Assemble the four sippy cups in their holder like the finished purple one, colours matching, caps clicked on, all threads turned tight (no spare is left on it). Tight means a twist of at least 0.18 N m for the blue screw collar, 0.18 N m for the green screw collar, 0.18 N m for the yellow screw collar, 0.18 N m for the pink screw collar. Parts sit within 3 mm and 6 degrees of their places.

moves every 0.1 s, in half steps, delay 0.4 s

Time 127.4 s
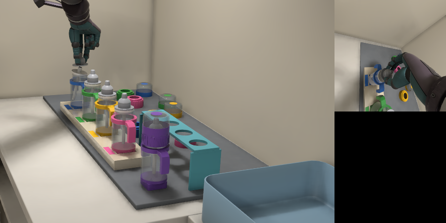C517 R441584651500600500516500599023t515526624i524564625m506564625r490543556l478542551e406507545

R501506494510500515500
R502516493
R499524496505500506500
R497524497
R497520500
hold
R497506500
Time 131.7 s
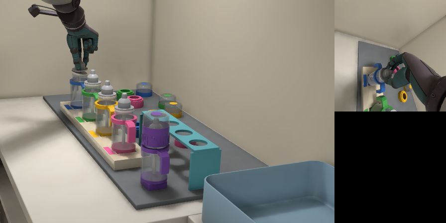C517 R441587650507600506517493598021t514527625i525563625m506563625r490543556l478542551e404506543

R499490498
R497482497
R490480500
R480482503
R461488508
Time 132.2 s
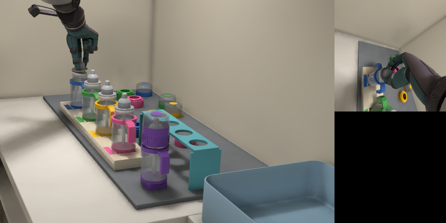C517 R441587650507600506516493598022t515527624i524564625m506564625r490543556l478542551e404506543

R446492510
R442502511
R449510510
R467518506
R481522502
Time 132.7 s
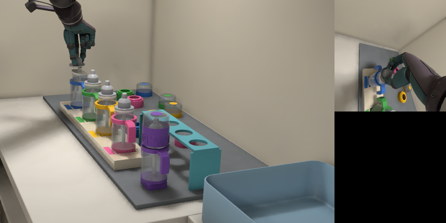C517 R437584651507600506516493598022t515527624i524564625m506564625r490543556l478542551e401504543

R494520499
R500512497
R505504496
R509500495
R509498495
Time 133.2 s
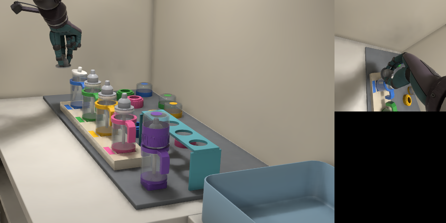C517 R428586653507600506517493598022t515527624i524564625m506564625r490543556l478542551e397500546

R509498495
hold
hold
R500496497t501509498i499493498m500497499
R499490498t501510498i499492498
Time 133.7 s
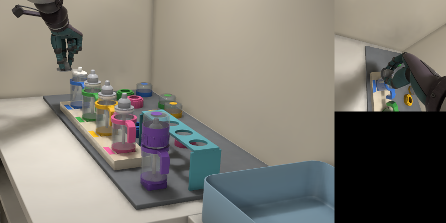C517 R429588653507600506516493598022t515527624i524564625m506564625r490543556l478542551e398501546

R496480498t501511498m500496499
R500472497
R515474493i498492498m500497499
R535480490
R547488485
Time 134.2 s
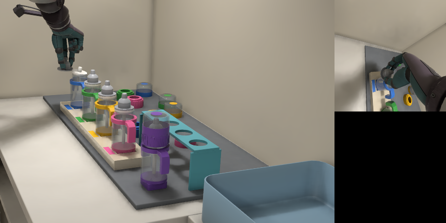C517 R430588653507600506516493598022t516527624i524564625m506563625r490543556l478542551e398501546

R548494487e533524484
R538498487
R527500492
hold
R503500497
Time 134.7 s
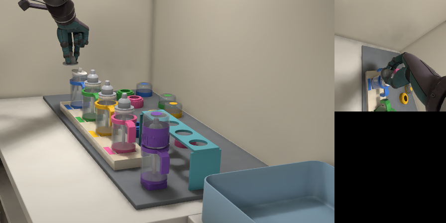C517 R435583651507600506517493598022t515527625i524564626m506563625r490543556l478542551e399502544

hold
hold
R499478498
R498460504
R498468527
R497496551500498500500
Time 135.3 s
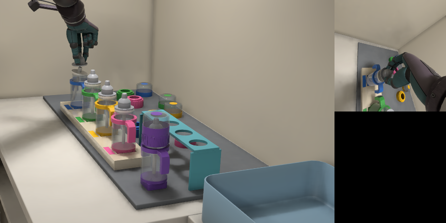C517 R441583650507600506516493598022t515527625i524564626m506563625r490543556l478542551e403505542

R497530579
R500554595
R497570602
R497580602
R497590592502498499500
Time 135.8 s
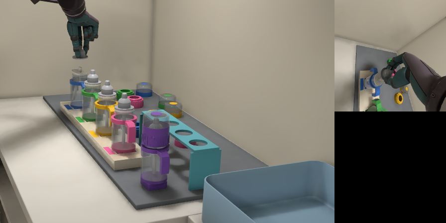C517 R441579654507600506516493598022t515527625i524564626m506563625r490543556l478542551e403505545

R498598581
R499602560
R499600540
R498582520
R499562508
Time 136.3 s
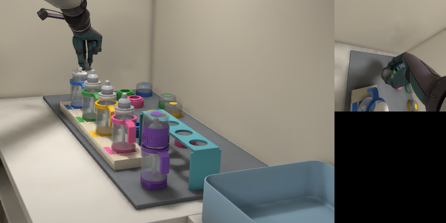C517 R441595677507600506515493599022t515527625i524564626m506563625r490543556l478542551e412513567

R500548503
R499540498
R500526497
hold
hold
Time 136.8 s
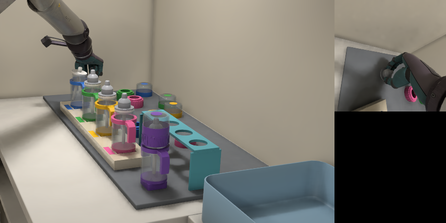C517 R440615686507600506515493599022t515527625i524564626m506563625r490543556l478542551e417523580

hold
R499498498500498500500t502508498i499494498m500498499
Rt501503500i500498500m500499500
R499498498500498500500t500499500i500501500m500501500
R497494497t500497500i500503500m500503500
R499476496500502500500t500495500i500505500m500505500
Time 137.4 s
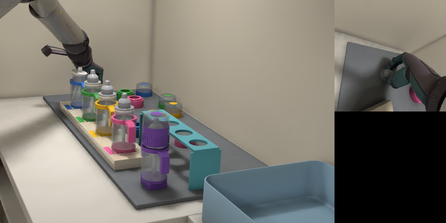C517 R441621686507600506515493599022t515527625i524564626m506563625r490543556l478542551e418525582

R499450496500506503500t500493499i499509499m500509500r500499502l501498502
R501420494499512508500t500496499i500506499r500498506l500499503e487470477
R501398489500516513500i500504500r500499504l501498506
R504386476498520517500t500501500r500499503l500499504
R503384462497522518500r500500502
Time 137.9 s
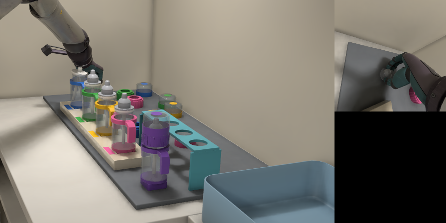C517 R440620686507600506514493599028t515524625i524567626m506566625r490543556l478542551e418525581

R504392441497522518500i500499500l500500502
R503408421497522518500r500500502
R502430401495522519500r500500502
R504452389495522519500r500500502l500500502
R505470391494522518500r500500502
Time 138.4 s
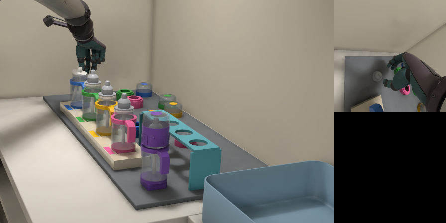C517 R441598683498600505527496596038t515520624i524574626m506573625r490541561l478540556e413516574

R504484399494518515500
R503498423494514512500r500499501
R501508448495510509500r500499501
R500510472
hold
